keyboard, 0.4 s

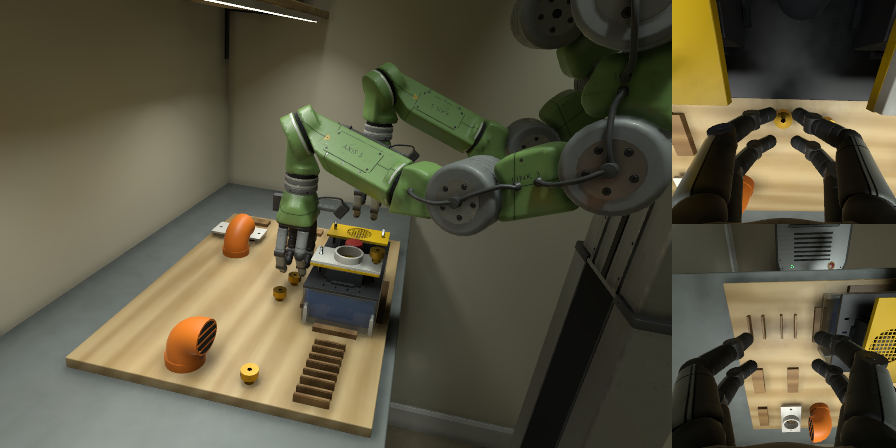R 105 336 922, 0 100 -1, -19 -1 -98, 67, tips 18 -42 146, 18 42 146, -18 42 146, -18 -41 147. L -38 409 763, 0 100 0, -20 0 -98, 17, tips 19 16 147, 18 -16 147, -18 -16 147, -18 16 147. Base. Camera 473, 4 39 92, 100 -10 0

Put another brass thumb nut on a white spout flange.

L> d1 f22 w1
